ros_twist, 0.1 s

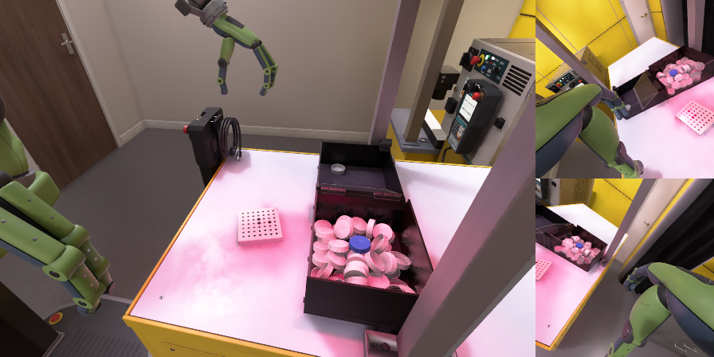R 568 -72 278, 0 0 -100, 100 0 0, 118, tips 15 -28 141, 23 110 144, 6 110 144. L 609 454 270, 0 0 -100, -100 -7 0, 80, tips 15 8 144, 23 -86 144, 6 -87 144. Camera 803 -155 468, -19 78 -59, 98 21 -4

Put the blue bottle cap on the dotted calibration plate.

right_twist: {linear: {x: 0.000, y: 0.000, z: 0.000}, angular: {x: 0.00, y: 0.00, z: 0.00}}
right_gripper: {position: 0.118}
right_thumb: {thumb_x: 0.000, thumb_y: 0.000, thumb_z: 0.000}
right_index: {index_x: 0.000, index_y: 0.000, index_z: 0.000}
right_middle: {middle_x: 0.000, middle_y: 0.000, middle_z: 0.000}
left_twist: {linear: {x: 0.169, y: -0.149, z: -0.065}, angular: {x: 0.03, y: -0.09, z: 0.54}}
left_gripper: {position: 0.066}
left_thumb: {thumb_x: -0.001, thumb_y: -0.026, thumb_z: 0.007}
left_index: {index_x: 0.000, index_y: 0.033, index_z: 0.000}
left_middle: {middle_x: 0.000, middle_y: 0.034, middle_z: 0.000}
